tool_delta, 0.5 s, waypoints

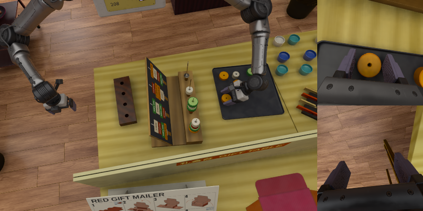R -519 959 428, 0 100 0, 99 0 15, 94. L 289 1018 496, -67 74 -4, -7 0 100, 58. Base. Camera 1047, -5 91 41, 100 5 0

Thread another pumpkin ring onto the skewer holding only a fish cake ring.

R500500500 L499500500500500500491 B500500500
